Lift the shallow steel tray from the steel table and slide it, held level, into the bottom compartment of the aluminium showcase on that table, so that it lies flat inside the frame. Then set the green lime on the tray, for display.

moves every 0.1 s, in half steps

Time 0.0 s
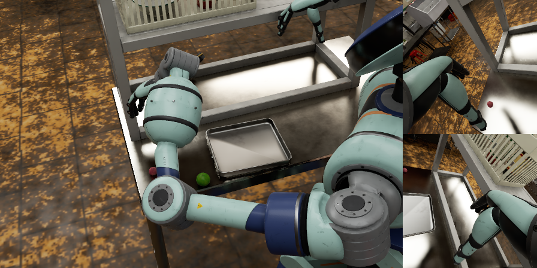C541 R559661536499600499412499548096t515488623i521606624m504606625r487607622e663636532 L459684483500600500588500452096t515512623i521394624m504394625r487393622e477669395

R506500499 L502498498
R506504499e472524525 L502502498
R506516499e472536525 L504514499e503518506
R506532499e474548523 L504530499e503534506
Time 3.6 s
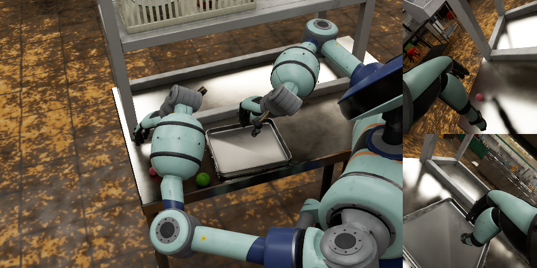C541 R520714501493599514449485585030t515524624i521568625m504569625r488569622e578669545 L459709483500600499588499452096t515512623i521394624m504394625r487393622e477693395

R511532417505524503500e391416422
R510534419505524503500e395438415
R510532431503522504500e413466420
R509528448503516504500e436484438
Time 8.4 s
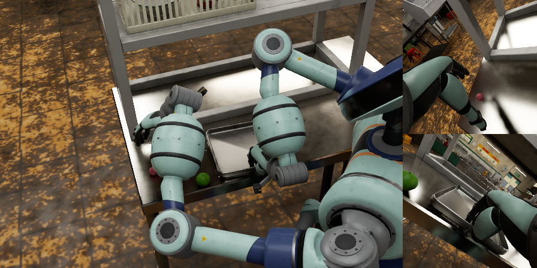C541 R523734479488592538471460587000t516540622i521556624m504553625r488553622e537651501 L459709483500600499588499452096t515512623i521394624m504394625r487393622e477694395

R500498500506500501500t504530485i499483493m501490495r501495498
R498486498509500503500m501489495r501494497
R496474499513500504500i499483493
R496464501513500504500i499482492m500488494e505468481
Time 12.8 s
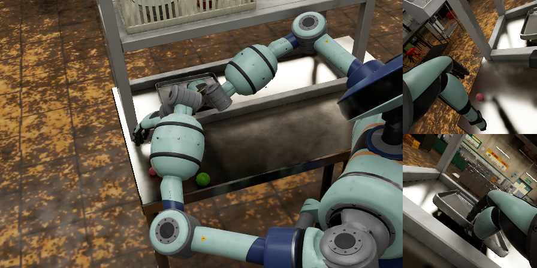C541 R479727547486593533461464585000t515542622i520556624m502553625r487552622e570661539 L459709483500600499588499452096t515512623i521394624m504394625r487393622e477694395

R500518510474504490500t498524488i499481491r501494497
R500518510474504490500e489510496
R499516508476504492500t498525487r501496498
R499510504482502493500t499527486i496485493r501497499
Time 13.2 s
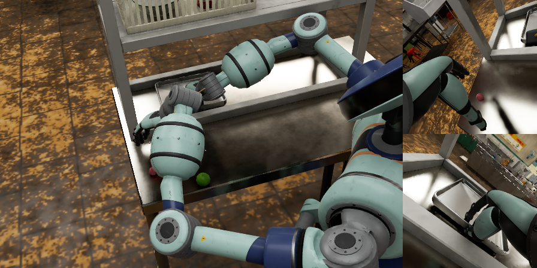C541 R478731549494599515463483591000t514540623i524554624m502552624r487551621e570662540 L459709483500600499588499452096t515512623i521394624m504394625r487393622e477693395

R502506502489502496500
R502502500493500497500
R504500499498500498500i499484492
hold
hold
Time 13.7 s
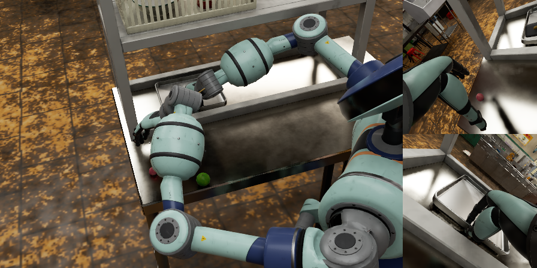C541 R478732549495599512462487592000t513540622i519554624m501552624r487551622e570663540 L459709483500600499588499452096t515512623i521394624m504394625r487393622e477694395

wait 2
Rt500515494i501491496m502494497r500498499
Rt500501500i501500500m500499500r500499500
Rt500499500i500501500m500501500r500501500
hold
Rt500500499i499501499m500501499r500502500
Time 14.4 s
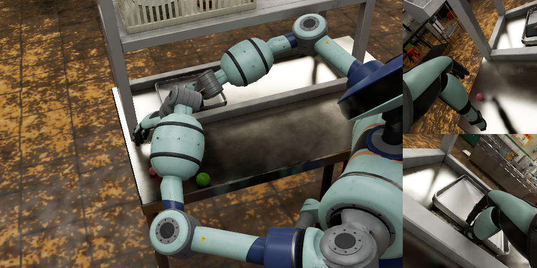C541 R479732549495599512463487592002t514538623i519556624m501553625r487552622e570663540 L459709483500600499588499452096t515512623i521394624m504394625r487393622e477694395

Ri499501500m500501500r500502500
Rt500497499i499504500m499504499r500504500
Rm499503500
R502494500i500501500 L501498494
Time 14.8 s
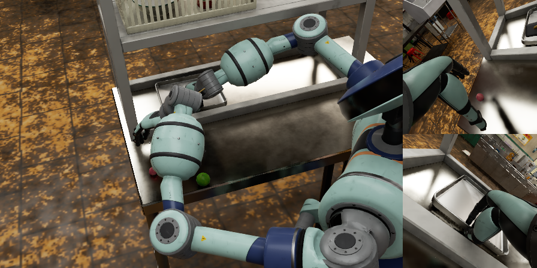C541 R478732549495599512463487592007t514536622i518559624m501556624r487556622e570663540 L459709483500600499588499452096t515512623i521394624m504394625r487393622e477694395

R502488500t499497500i500499500 L495496485
R502476498t499498501i501497500 L486492470
R503460495t500499501i501499500m500502500r500502500 L479486453
R505448483500498498500t501494501i502506501m501509500r500508500 L473484438
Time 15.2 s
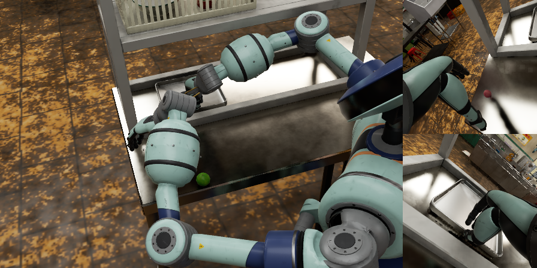C541 R479726549495599512463487592009t513534623i519557624m500558624r487557622e571661540 L455707475500600500588500452096t515512623i521394624m504394625r487393622e475694390

R505444462501494496500t502491501i502511501m502510500r499513501 L467482431
R505444438503488493500t502488502i501514502m501512501r499515500e478472480 L465482427
R506450418504484491500t501488501i501514501m502513501r501510499e471470475 L465482427
R505458406504480489500t500488501i500513501m502513501r502511499e466474471 L465484431
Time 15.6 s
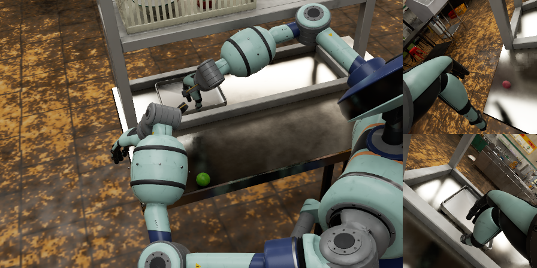C541 R480715534499599514453488587038t515521624i521574626m502573625r487572622e570654538 L447703460500600500588500452096t515512623i521394624m504394625r487393622e472694377

R504466400504480487500t500488500i501512500m502513500r501512500e459478467 L468484437
R506480397504480487500t500490500i500509500m501509500r500511500e455484463 L476486447
R508492397504482489500r500507500 L483488462
R508500397504482489500 L492494479
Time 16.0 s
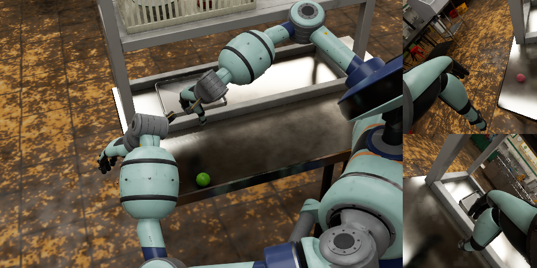C541 R481712513506598518440489579059t515510624i521584626m504584625r487584622e564648531 L441701450500600500588499452096t515512623i521394624m504394625r487393622e471694367

R508506397504482489500 L499496492
R508508397504482489500e447500453
R508508397504482489500e446498447 L502498500
R508506397502482489500e448502446
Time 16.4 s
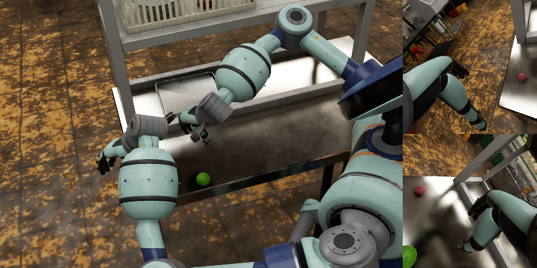C541 R482713494510597522430492571060t515509624i521584626m504584625r488585622e554646521 L441701450500600499588499452096t515512623i521394624m504394625r487393622e471694366

R508506397502482489500e447506444
R507510401502484489500e449510442
R506512411503486491500
R506514432503488493500
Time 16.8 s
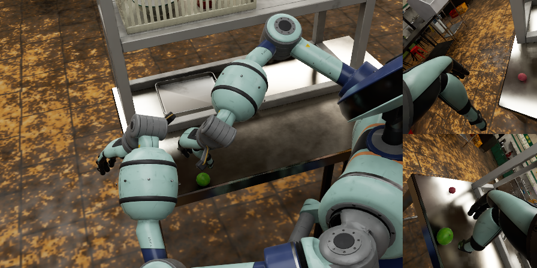C541 R484716471515595526421496561060t515509624i521584626m504584625r488585622e544646510 L441701450500600499588499452096t515512623i521394624m504394625r487393622e471693366

R505512459501492496500
R503508481
hold
hold
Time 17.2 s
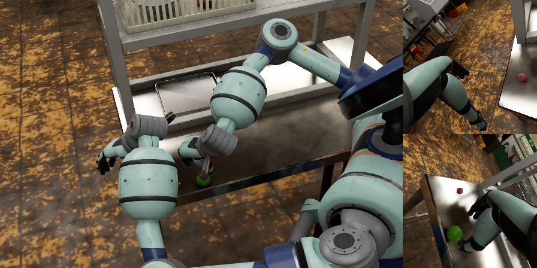C541 R484718467516595527419497559060t515509624i521584626m504584625r488585622e541647506 L441701450500600499588499452096t515512623i521394624m504394625r487393622e471693366

hold
R504498499
hold
L504496499
hold
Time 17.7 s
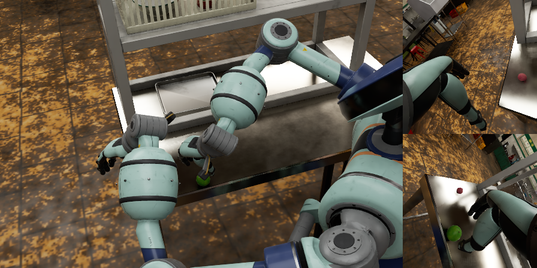C541 R484718467516595526419497559060t515509624i521584626m504584625r488585622e541647506 L441701450500600499588499452096t515512623i521394624m504394625r487393622e471693366

hold
L504498497
hold
R502500500
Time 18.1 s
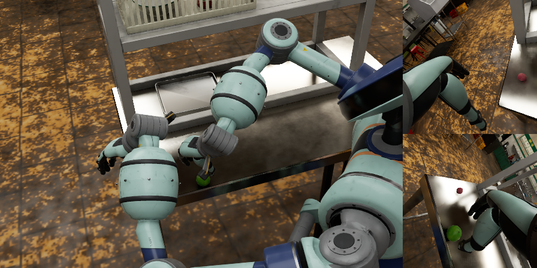C541 R484718467516595527419497559060t515509624i521584626m504584625r488585622e541647506 L441701450500600499588499452096t515512623i521394624m504394625r487393622e471693366

R502510500
R504524501t500503500i500499500m500498500r500498500
R504536501t500504500i500496500m500496500r500496500
R505542503502498500500t501507500i500497500m500498500
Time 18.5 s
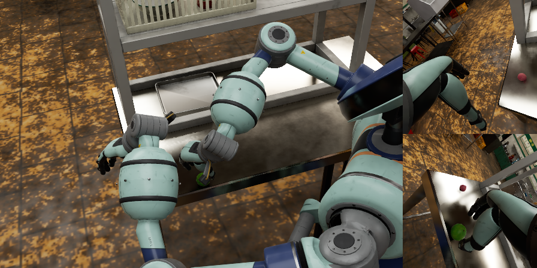C541 R484724468516595527419497559055t515512624i521582626m504582625r488582622e540650506 L441701450500600499588499452096t515512623i521394624m504394625r487393622e471693366

R505542503t500501500i501500500m500499500r500499500e490528500
R504536501i501500500m500499500r500499500e492522499
R504526499t500499500i500499500
R504518499
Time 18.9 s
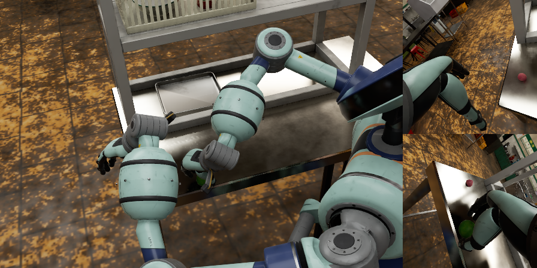C541 R485731469516595527419497559053t515513624i521581626m504581625r488581622e539653506 L441701450500600499588499452096t515512623i521394624m504394625r487393622e471693366

hold
hold
hold
Rt500503500i500497500m500496500r500496500
Rt500507500i500493500m500493500r500493500
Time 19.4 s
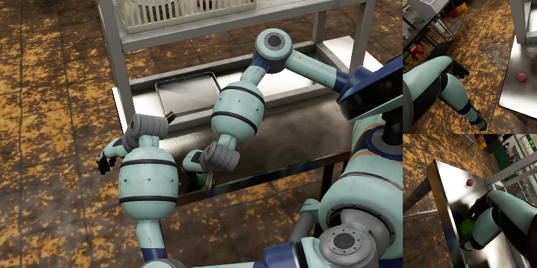C541 R485732469516595527419497559050t515514624i521579626m504579625r488579622e539654506 L441701450500600499588499452096t515512623i521394624m504394625r487393622e471693366

Rt500510500i500490500m500490500r500490500
Rt500511500i500489500m500489500r500489500
Rt500505500i500494500m500495500r500495500
Rt500499500i500499500m500499500r500495500
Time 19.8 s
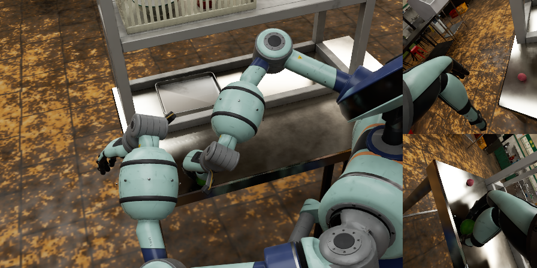C541 R485731469516595527419497559034t515521625i521570626m504570626r488569622e539654506 L441701450500600499588499452096t515512623i521394624m504394625r487393622e471693366

Rt500508498i500496499m500498499r500497500
Rt501517496i500491498m500496498
Rt502522494i500488497m500494498
hold
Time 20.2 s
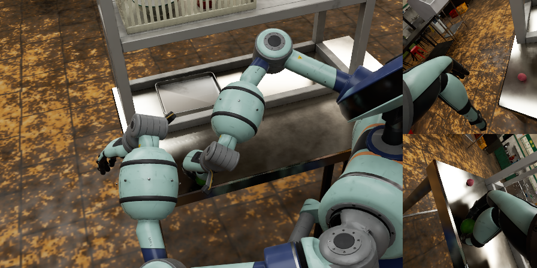C541 R485732469516595527419497559031t515525624i521570626m504570625r488566622e539654506 L441701450500600499588499452096t515512623i521394624m504394625r487393622e471693366

Rt501514497i499490497m501493498r500497500
Rt501512497
R502492498
R502480498t501513497
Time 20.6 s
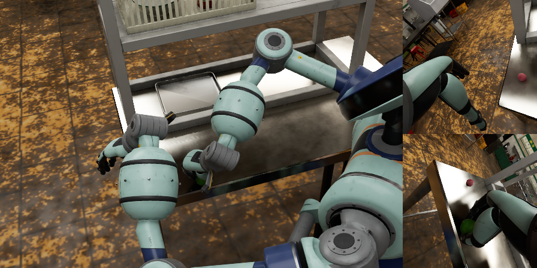C541 R485731469516595527419497559031t515524624i521569625m504569625r488563622e539654506 L441701450500600499588499452096t515512623i521394624m504394625r487393622e471693366

R502462498
R502444498
R502444498
R502454498
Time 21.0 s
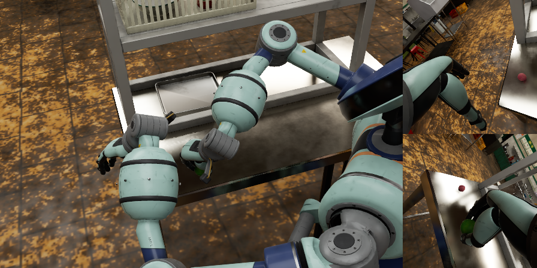C541 R484721468516595528419496558031t515524624i521569625m504569625r488563622e541649506 L441701450500600499588499452096t515512623i521394624m504394625r487393622e471693366

R502472498
hold
R502496498
hold
hold
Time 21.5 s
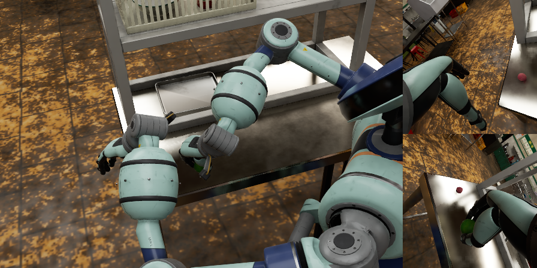C541 R484718468516595527419497559031t515524624i521569625m504569625r488563622e542647506 L441701450500600499588499452096t515512623i521394624m504394625r487393622e471693366

R504496511500502500500
R505494530502502500500
R510492553504504497500e517502529
R513490575505506495500e527498538
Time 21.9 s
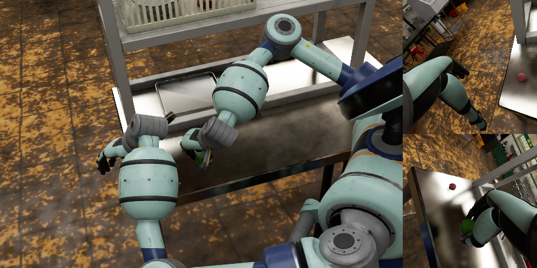C541 R485717477518594529420497560031t515524624i521569625m504569625r488563622e544646510 L441701450500600499588499452096t515512623i521394624m504394625r487393622e471693366

R514488591507506493500e532500545
R516486601508508490500e535504547
R514484603509508492500t501516496m500494498e536504544
R515486605509508492500e536506542
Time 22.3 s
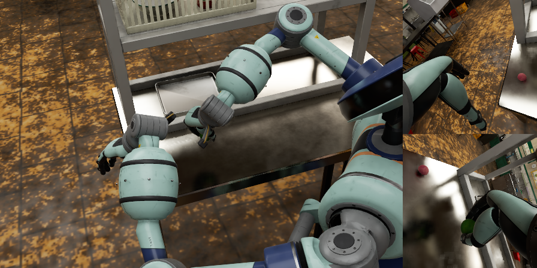C541 R488714499525591533424498564031t515524624i521569625m504569625r488563622e553645520 L441701450500600499588499452096t515512623i521394624m504394625r487393622e471693366

R515486605509508492500t501514497i500491498e533508539
R515486605509508492500e532506533
R510492604509508492500t501516496i500490498
R502496601509508492500t501519496i499489498m500493498
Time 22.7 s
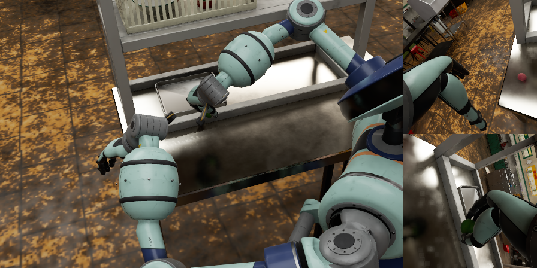C541 R491712522532587537428498569030t515524624i522569625m504569625r488563622e562644528 L441701450500600499588499452096t515512623i521394624m504394625r487393622e471693366

R489504597510508490500t501516496i499490498 L502498500
R477512598510508490500t501518496i499489497
R466520593511508492500t501520495i499487497m501492498e461536487
R460524595511508492500e449542479
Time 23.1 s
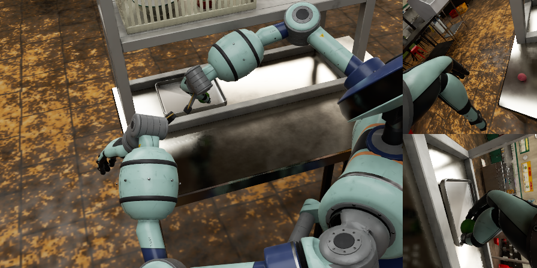C541 R486714541540582540432498573030t515524624i521569625m504569625r488563622e561649529 L441701450500600499588499452096t515512623i521394624m504394625r487393622e471693366

R457526591511508492500e440552472
R459526589511508492500
R465528579511506494500
R474534570509506494500t501518495e448584471
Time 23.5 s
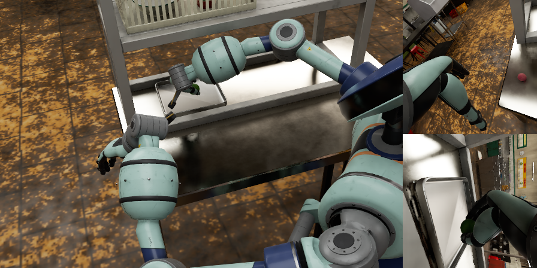C541 R476721563549576543437497577030t515524624i521569626m504569626r488563622e552658525 L441701450500600499588499452096t515512623i521394624m504394625r487393622e471693366

R483540554
R495542538502500500500t501517496i500489497m500493497
R500534522
R502526510t500514497i500491498m500494498
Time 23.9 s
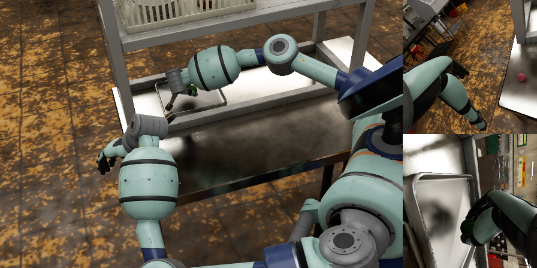C541 R475729570551575543438497578030t515524624i521569626m504569625r488563622e548668524 L441701450500600499588499452096t515512623i521394624m504394625r487393622e471693366

R502516502t500511497i499492498m501495498
R504508499t500512497
R506502497
Rt501514497
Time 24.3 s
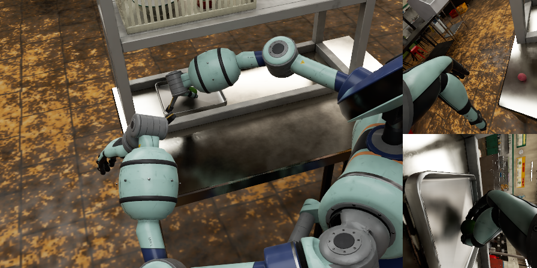C541 R474731571550575544437497578031t514523624i521568625m504569625r488563622e548670524 L441701450500600499588499452096t515512623i521394624m504394625r487393622e471693366

Rt502515497
Rt502516497i500491498m500494499
Rt502512498i500493499m500495499
Rt500504499i500498499m500498499
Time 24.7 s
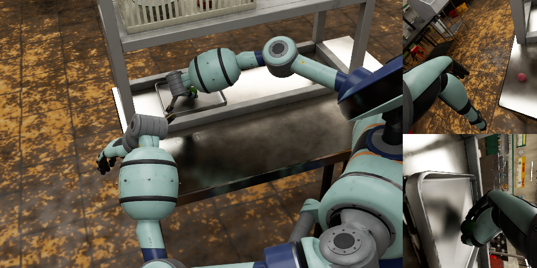C541 R474731571550575544437497578031t514524624i521569626m504570625r488563622e548670524 L441701450500600499588499452096t515512623i521394624m504394625r487393622e471693366

Rt500499500i499500500m500500499
Rt500499500i500501500m500501500r500501500
Rt500499500i500501500r500502500
Rt500499500i500501500m500501500
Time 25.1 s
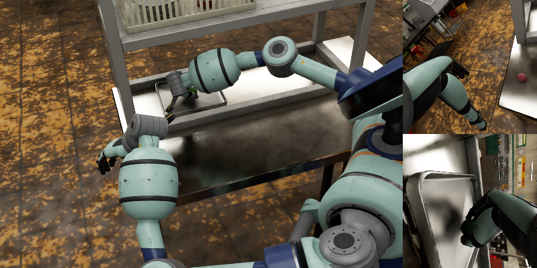C541 R474731571550575544437497578035t514521624i521571626m504571625r488564622e548670524 L441701450500600499588499452096t515512623i521394624m504394625r487393622e471693366

Rt500497500i500503500m501503500r500504500
Rt501493500i500508500m501507500r500509500
Rt501495500i500507500m500507500r500511500
Rm500504500r500511500
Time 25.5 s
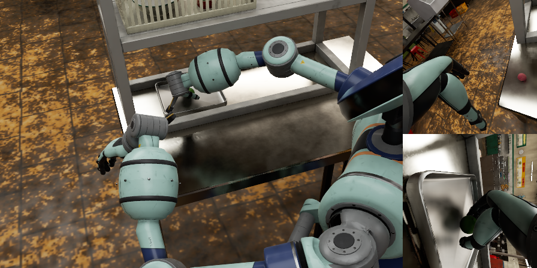C541 R474731571550575544437497578047t515516624i521578626m504578625r488574622e548670524 L441701450500600499588499452096t515512623i521394624m504394625r487393622e471693366

hold
hold
R504496497t500499500m500501500r500502500
R505490495t500498500i500502500m500502500r500503500
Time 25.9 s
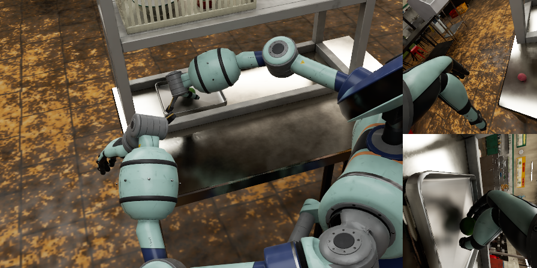C541 R474731571550575544437497578048t515515624i521578626m504578625r488579622e548670524 L441701450500600499588499452096t515512623i521394624m504394625r487393622e471693366

R506482491
R509466484
R512456474
R513454461
